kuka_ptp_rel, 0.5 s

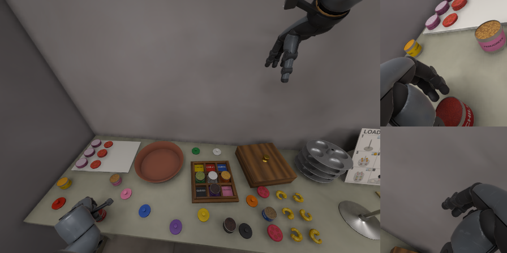R joints 85 70 -40 89 -103 96 -145, 577 -187 578, 0 0 -100, 100 0 0, 96, tips 17 -13 122, 29 106 123, 6 107 125, -18 107 121. L joints -51 41 -8 127 -14 -63 91, 261 439 55, 0 0 -100, -52 -85 0, 50, tips 17 -15 123, 27 -82 125, 6 -82 124, -13 -40 65. Torso joints 813. Base. Camera 133 12 725, 73 10 -67, 14 -99 0

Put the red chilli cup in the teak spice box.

L: PTP_REL {A1 1.14, A2 -0.88, A3 -1.06, A4 -2.60, A5 -1.18, A6 1.36, A7 0.52}
L: GRIP(43.4)
L: SET_thumb({thumb_x -0.4, thumb_y 1.7, thumb_z 0.4})
L: SET_index({index_x -0.5, index_y 4.7, index_z 0.0})
L: SET_middle({middle_x 0.0, middle_y 7.4, middle_z 0.5})
L: SET_ring({ring_x 0.0, ring_y 0.0, ring_z 1.1})
